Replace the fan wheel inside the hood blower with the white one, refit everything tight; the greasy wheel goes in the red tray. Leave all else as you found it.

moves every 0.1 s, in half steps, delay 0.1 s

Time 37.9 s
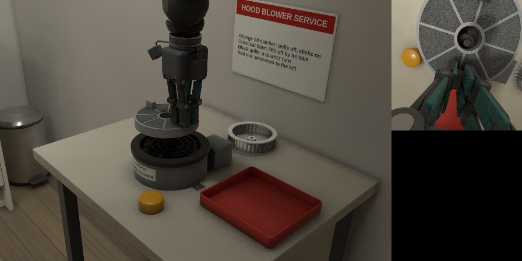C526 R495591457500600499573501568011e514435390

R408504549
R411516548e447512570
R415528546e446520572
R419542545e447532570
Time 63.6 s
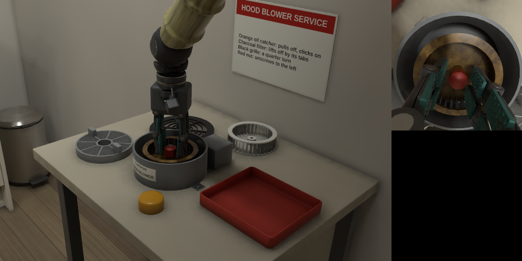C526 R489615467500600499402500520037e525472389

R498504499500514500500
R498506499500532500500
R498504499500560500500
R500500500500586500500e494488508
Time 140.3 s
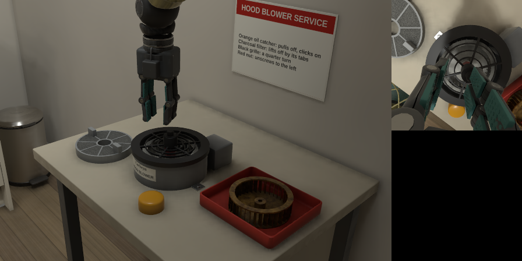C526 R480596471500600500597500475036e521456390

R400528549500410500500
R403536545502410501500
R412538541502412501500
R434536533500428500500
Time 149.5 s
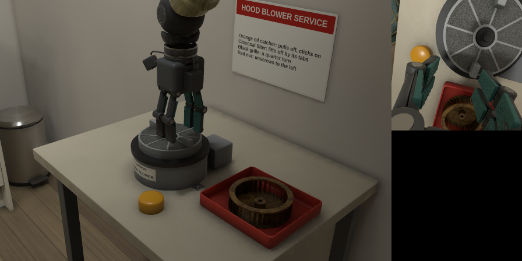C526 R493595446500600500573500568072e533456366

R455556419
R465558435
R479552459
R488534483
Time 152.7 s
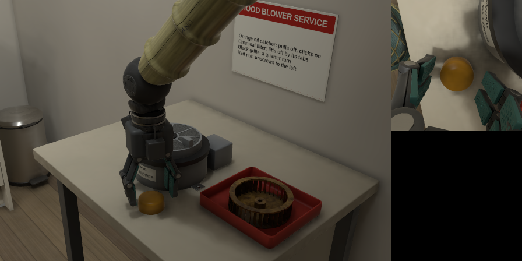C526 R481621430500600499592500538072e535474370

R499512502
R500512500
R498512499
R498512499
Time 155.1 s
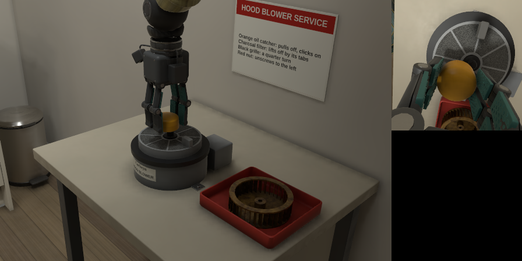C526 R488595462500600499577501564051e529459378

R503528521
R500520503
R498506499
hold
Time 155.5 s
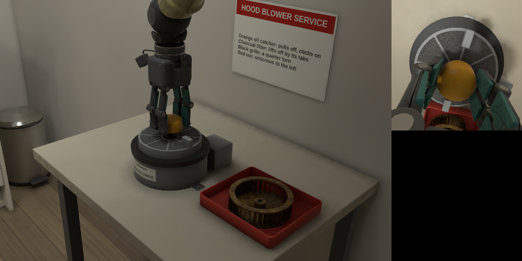C526 R489599467500600499574500568051e527463384

hold
hold
R501500498
R503500497
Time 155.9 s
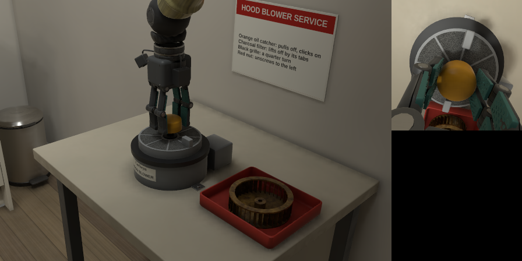C526 R488599466500600499574500568051e527463384

R503500497
hold
hold
hold
R499506502
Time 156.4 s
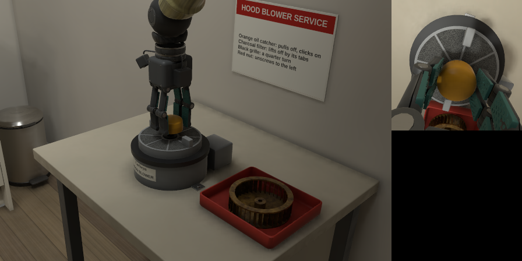C526 R489599466500600499574500567051e527463383

R499512502
R499516502
R500514500
R498512499
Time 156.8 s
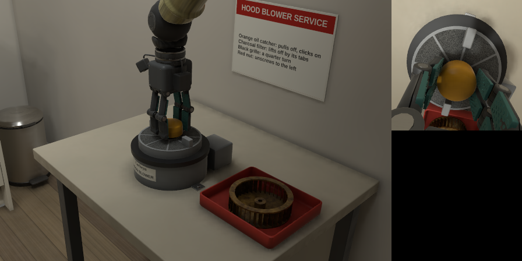C526 R489602466500600499574500567051e527464384

R498510499
hold
R501506498
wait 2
R501510498
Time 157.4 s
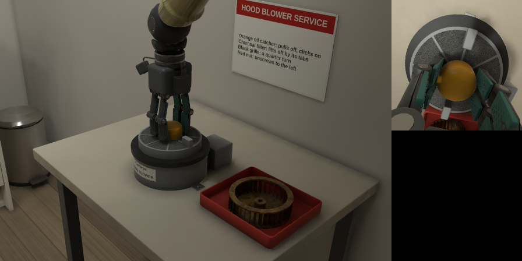C526 R489603466500600499574500567051e527465385

R501516498
R501522498
R501528498
R503528497
hold
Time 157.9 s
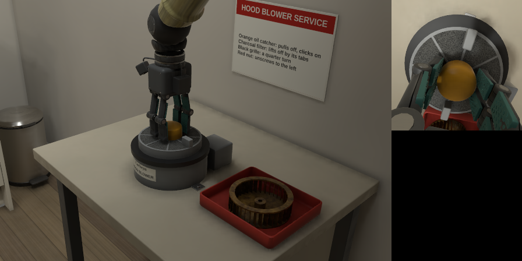C526 R488603467500600499574500567051e526466385

R501528498
R501528498500498500500
hold
hold
R501512498
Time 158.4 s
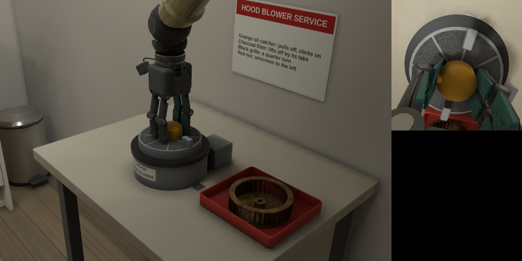C526 R488603467500600499574501568051e527466385

R501498498
R500496497
hold
R501496498
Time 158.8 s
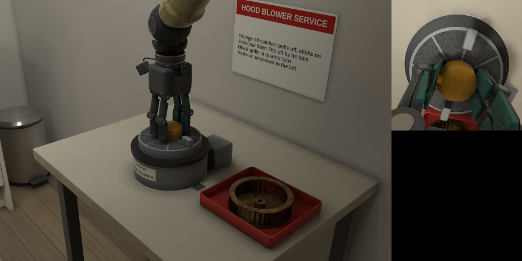C526 R488603466500600499574501568051e527466385

hold
R501496498500500500521
hold
hold
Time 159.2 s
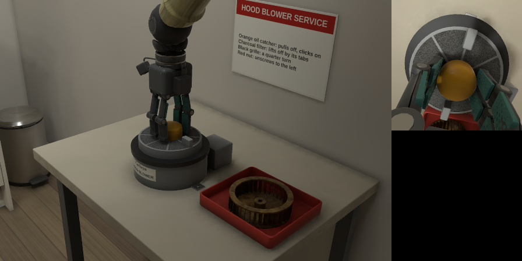C526 R489603466500600499574501568061e527466385

hold
R497496500
R496472502
R497446500501500498540
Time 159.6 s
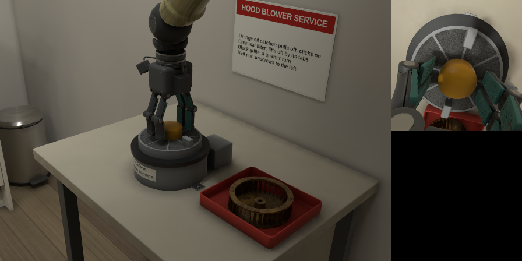C526 R489601466500600499574501568072e527464384

R491428492
R481424482
R474424476e507454464
R470430470
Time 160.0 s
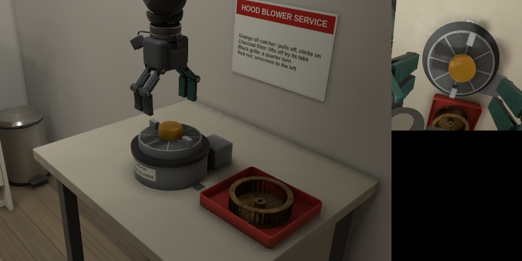C526 R485584463500600500574499568112e528454377

R473448473
R478468479
R488488490
hold
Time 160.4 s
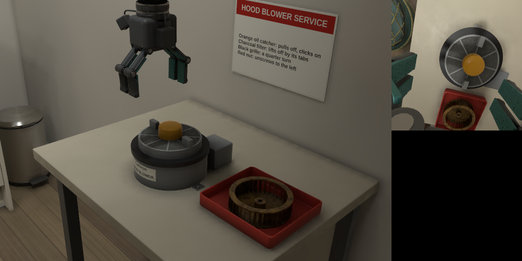C526 R481576458501600500574499568112e528449373

hold
hold
hold
hold
R496498502
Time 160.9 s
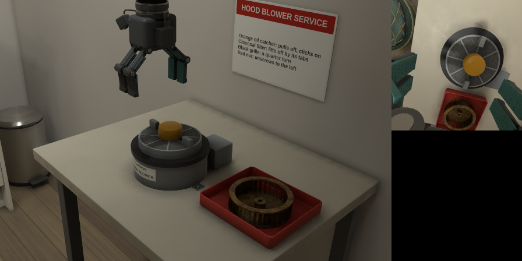C526 R481577458500600500574500568112e528448373

hold
hold
hold
hold
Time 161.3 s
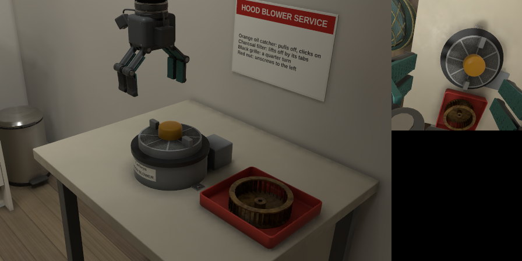C526 R480576459500600500574500568112e528448373

hold
hold
hold
hold
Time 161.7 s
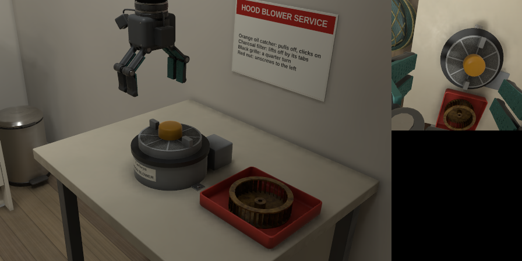C526 R480576459500600500574500568112e528448373

hold
hold
hold
hold
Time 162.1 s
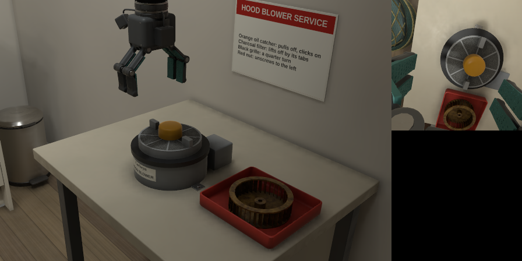C526 R480576459500600500574500568112e528448373

done
